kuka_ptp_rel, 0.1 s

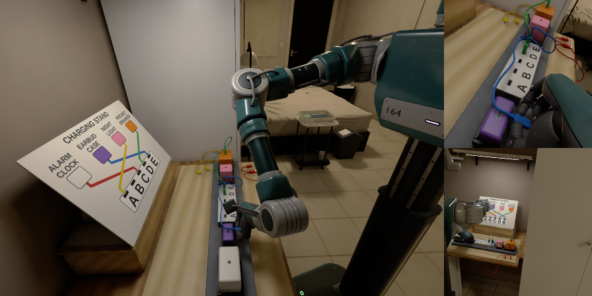R joints 82 10 -122 89 -108 98 22, 491 -72 68, 35 -11 -93, -31 -95 0, 1, tips 18 35 106, 18 58 108, 6 45 62, -11 43 56, -22 42 51. Torso joints 841. Base. Camera 628 282 556, -25 -84 -49, -95 31 -5

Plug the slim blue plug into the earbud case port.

PTP_REL {A1 -0.28, A2 -0.07, A3 -0.16, A4 -0.37, A5 -0.19, A6 -0.26, A7 -0.09}
GRIP(0.0)
